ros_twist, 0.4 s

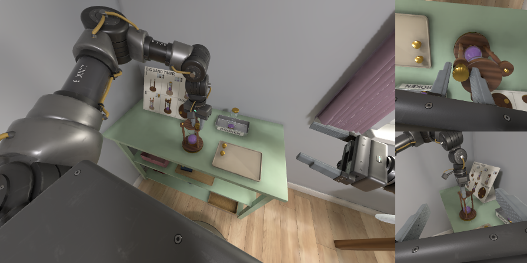R 427 -134 1184, 25 97 -7, 97 -24 8, 110. L 509 224 1003, 0 0 -100, 6 100 0, 32. Camera 120 34 1450, 59 29 -75, 44 -90 0

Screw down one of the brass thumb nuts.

right_twist: {linear: {x: 0.000, y: 0.000, z: 0.000}, angular: {x: 0.00, y: 0.00, z: 0.00}}
right_gripper: {position: 0.110}
left_twist: {linear: {x: -0.001, y: 0.001, z: 0.002}, angular: {x: 0.00, y: 0.00, z: 0.00}}
left_gripper: {position: 0.022}
